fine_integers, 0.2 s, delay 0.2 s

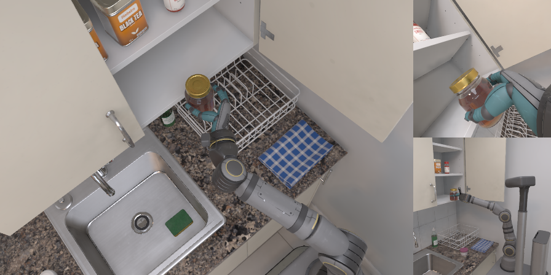R 577 37 1490, 99 15 -9, 15 -99 -1, 62, tips 13 3 105, 17 76 105, 3 77 105. Camera 125 277 2341, 38 -20 -91, -63 -77 -9
57676,3722,149007,-22424,-1582,-20449,6171,1269,251,10451,1708,7642,10525,302,7721,10534

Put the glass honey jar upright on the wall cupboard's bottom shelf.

67124,4854,149981,-20584,-4569,-19145,4715,1665,3847,9855,1696,5254,10343,356,6439,10419
